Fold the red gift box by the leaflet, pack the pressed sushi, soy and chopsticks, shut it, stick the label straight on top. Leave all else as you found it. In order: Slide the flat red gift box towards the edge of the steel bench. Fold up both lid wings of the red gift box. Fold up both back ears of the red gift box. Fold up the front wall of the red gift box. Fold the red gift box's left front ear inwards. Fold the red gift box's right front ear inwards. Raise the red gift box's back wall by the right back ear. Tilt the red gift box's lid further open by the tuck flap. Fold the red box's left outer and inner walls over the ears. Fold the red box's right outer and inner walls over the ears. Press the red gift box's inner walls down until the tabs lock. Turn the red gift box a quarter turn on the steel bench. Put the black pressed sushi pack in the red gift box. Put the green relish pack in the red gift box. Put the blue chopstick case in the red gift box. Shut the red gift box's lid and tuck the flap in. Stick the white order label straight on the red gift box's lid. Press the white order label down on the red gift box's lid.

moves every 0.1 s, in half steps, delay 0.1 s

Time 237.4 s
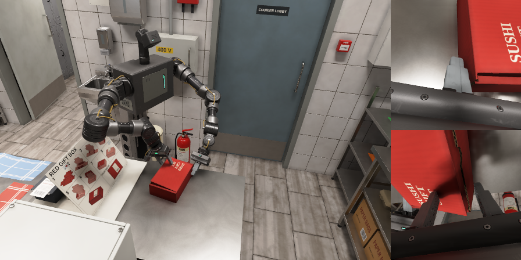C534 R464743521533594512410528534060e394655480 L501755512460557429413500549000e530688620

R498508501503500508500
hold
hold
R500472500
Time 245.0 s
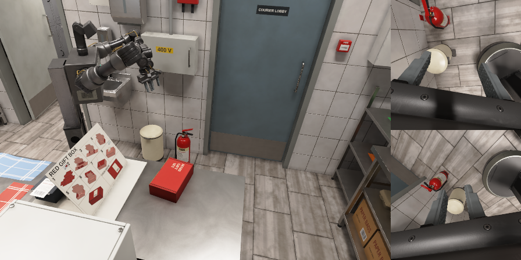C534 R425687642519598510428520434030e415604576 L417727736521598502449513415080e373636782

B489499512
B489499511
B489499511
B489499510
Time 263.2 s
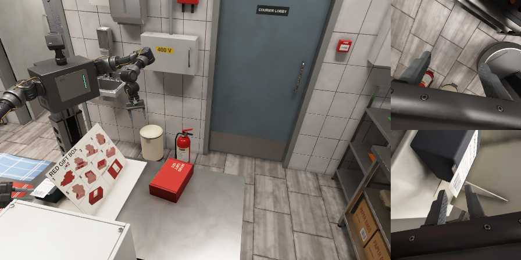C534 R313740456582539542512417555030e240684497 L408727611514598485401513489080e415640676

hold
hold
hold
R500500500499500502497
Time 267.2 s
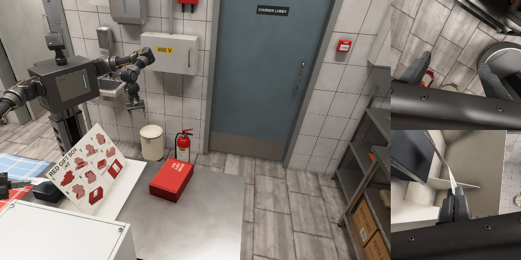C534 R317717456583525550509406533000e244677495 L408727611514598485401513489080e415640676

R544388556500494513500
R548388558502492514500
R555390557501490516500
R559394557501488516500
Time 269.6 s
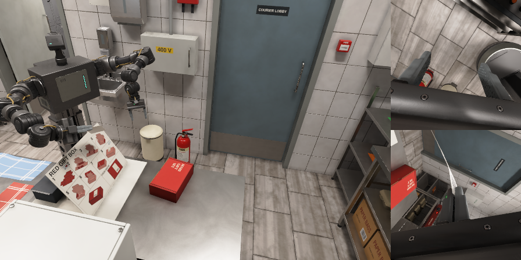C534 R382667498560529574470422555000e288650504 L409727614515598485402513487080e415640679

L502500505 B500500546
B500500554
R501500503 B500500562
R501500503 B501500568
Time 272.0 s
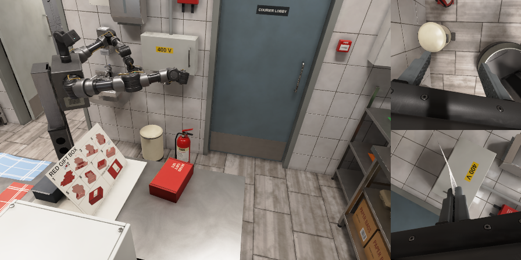C534 R462667668466529590438422502000e410650590 L376727749520598505462513409080e322640787

B518499481
B528499474
R512506499 B536499470
B543499463
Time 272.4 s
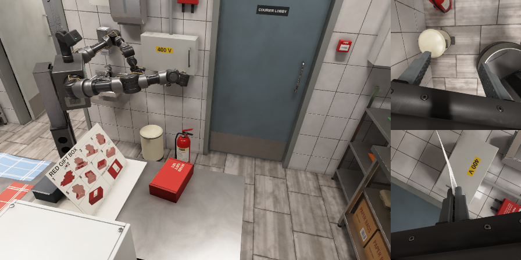C534 R466666659472529591438422506000e411650583 L384727745521598504457513411080e337640786

L504502501 B550498454
R498500498 B556498446
R500500492 B561497439
L505500495 B565497434
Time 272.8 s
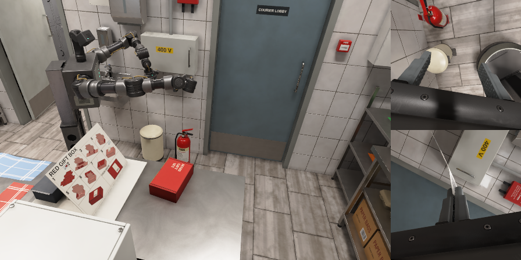C534 R486667637486529595439422515000e419650571 L419727734521598501443513419080e375640782

B568496429
B570496427
B570496426
B569496427
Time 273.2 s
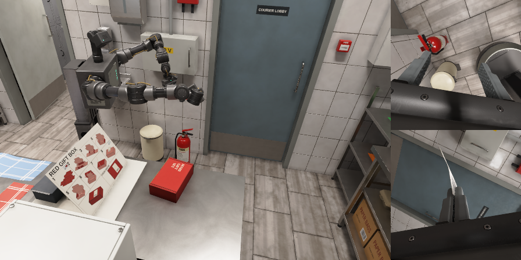C534 R503667606503529596443422526000e425650551 L454727715521598497430513430080e426640767

B567496427
B564496431
B560497436
B555498442
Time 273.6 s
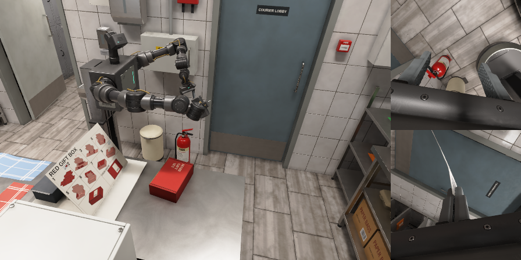C534 R516668562526529592451422539000e427650531 L495727679519598492415513449080e474640742

B548498448
B540498454
R494496503 B533499462
L495496503 B525499474
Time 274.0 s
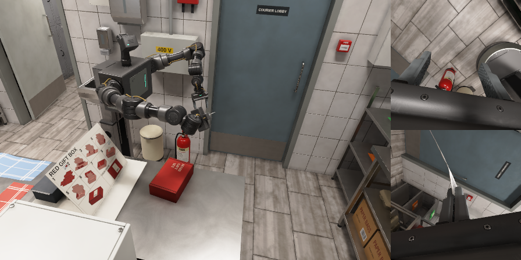C534 R519668536539529587457422545000e425650515 L514728655518598490409513462080e505640716

R498496506 L496498505 B516500484
R501496508 L498500509 B507500491
R500496510
hold
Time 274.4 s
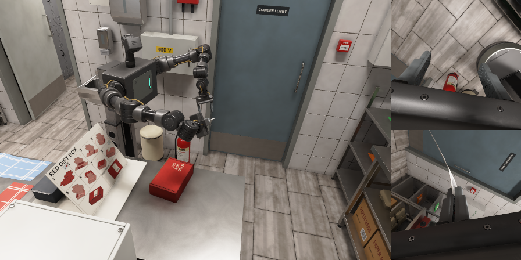C534 R519668523544529585460422548000e426650510 L522728642517598489406513468080e515640707

hold
hold
L502500497
hold
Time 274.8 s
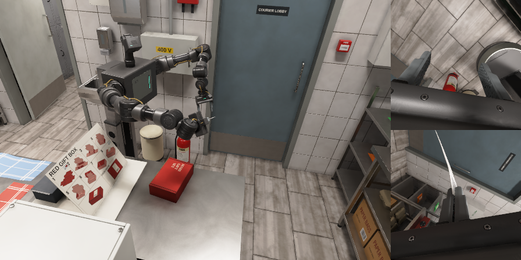C534 R518667523545529585460422548000e425650510 L521727642517598488406513468080e515640707

hold
hold
hold
hold
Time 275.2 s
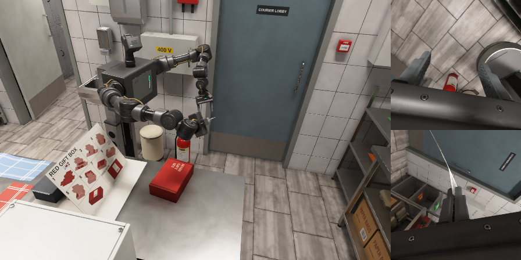C534 R518667523545529584460422548000e425650510 L522727642517598488406513468080e515640707

R514482511511498489500
R527462524523498477500
R547460531537500465500
R560470526546506457500
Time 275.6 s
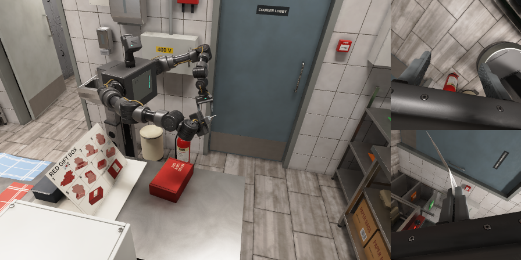C534 R520664525546520587455422542000e426653511 L522727642517598488406513468080e515640707

R571494519551516453500
R575514510553524455500
R576530503554536456500
R571534499555544454500
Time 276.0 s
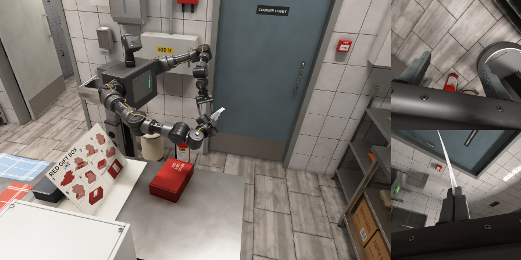C534 R533661529553480583435427524000e433673514 L522727642517598488406513468080e515640707

R556532490556554457500
R539526479556560460500
R515522464557566466500
R494518452558568471500
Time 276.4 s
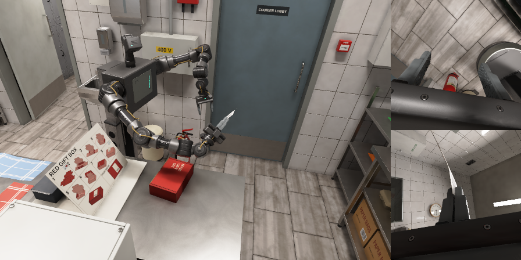C534 R544667528562440549424440522000e436703525 L522727642517598488406513468080e515640707

R472520441558572477500e487622596
R454522432556572483500e490600598
R435532427556574490500e487586599
R420542423556572496500e489572600
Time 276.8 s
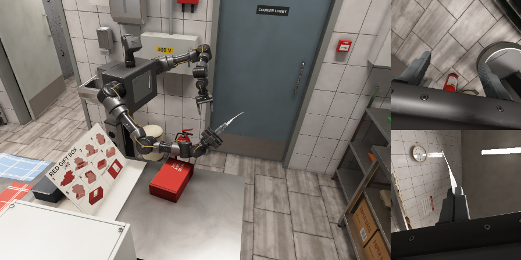C534 R541671518561421494427441535000e434727542 L522727642517598488406513468080e515640707

R406556425558572504500
R395566427557570514500
R386580435557566524500
R380590443558560532500
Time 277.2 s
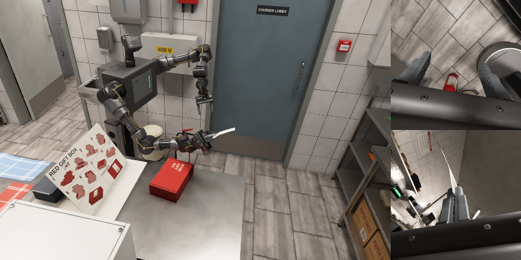C534 R524681503547435441448425541000e431739560 L522727642517598488406513468080e515640707

R379598457557550541500
R379602470556542548500
R384600487552530550500e481524551
R390594499548518552500
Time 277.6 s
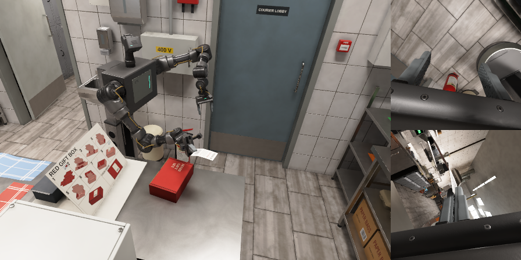C534 R504697494535468412477406525000e426747573 L522727642517598488406513468080e515640707

R399584510541506552500
R405574518535498550500
R412560526529490545500
R420548529525486540500
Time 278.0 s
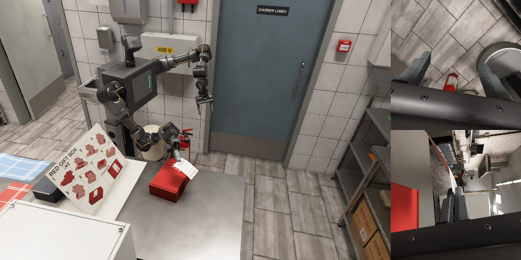C534 R481716495530510405517402494000e422751581 L522727642517598488406513468080e515640707

R432530526517484531500e489508521
R446518521510486520500e486506505
R469506511e489506494
R489502504502498504500e498500496
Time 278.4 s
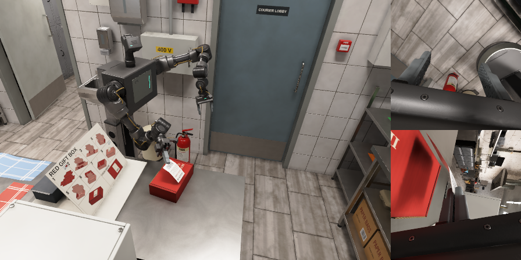C534 R468723500535528411538409486000e418753585 L522727642517598488406513468080e515640707

R500500500
hold
hold
R495512504
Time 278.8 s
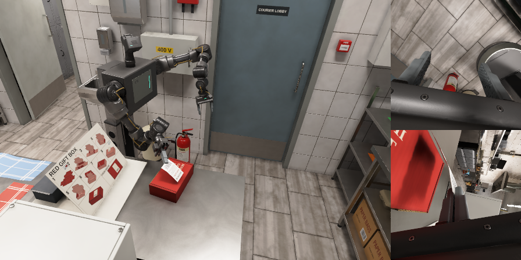C534 R466723500535530411540409485000e418753585 L522727642517598488406513468080e515640707

R492524504
R492536504
R496536502e463518509
R492540504e459520514
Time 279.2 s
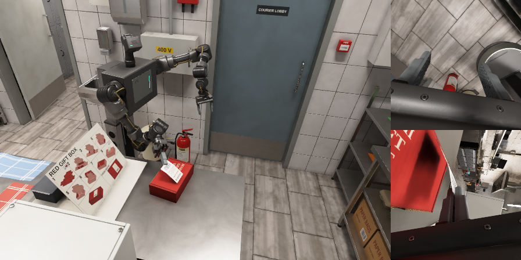C534 R465726501535530411540409485000e414755585 L522727642517598488406513468080e515640707

R486540505e455520513
R485536506e456518514
R486532505e463512515
R489530504e467510513
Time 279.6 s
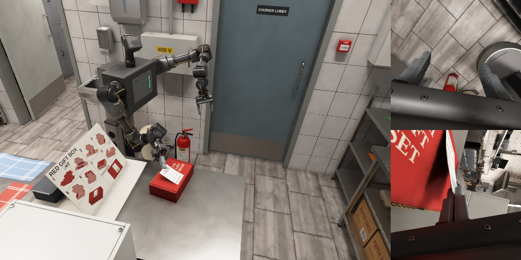C534 R463735502535530411540409485000e406759588 L522727642517598488406513468080e515640707

R492528504500500500514
R496516502
R497504500
R500496500
